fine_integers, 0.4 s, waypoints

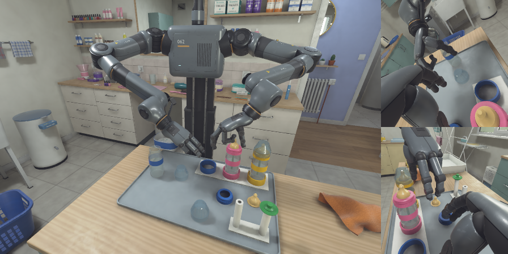R 472 64 167, -40 39 -83, 69 72 0, 82, tips 17 -2 124, 28 96 125, 6 96 125, -13 40 67. L 474 202 197, -1 1 -100, -22 98 1, 92, tips 17 8 123, 28 -100 125, 6 -101 124, -13 -40 67. Camera 1074 184 550, -88 -19 -44, -21 98 0
47180,6425,16653,-9631,-23923,-2924,8172,1687,-236,12369,2805,9563,12455,560,9608,12468,-1312,4036,6660,47448,20212,19734,3486,-31153,-141,9226,1651,792,12331,2848,-10032,12482,560,-10136,12438,-1308,-3987,6650

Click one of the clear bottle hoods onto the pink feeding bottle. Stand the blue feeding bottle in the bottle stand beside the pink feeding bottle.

47381,-6552,18902,-10774,-28278,-588,8173,1688,-238,12358,2806,9629,12455,560,9587,12468,-1333,4041,6615,58734,14991,13418,4566,-31021,-132,9250,1645,834,12303,2888,-10116,12475,560,-10121,12437,-1317,-3990,6623
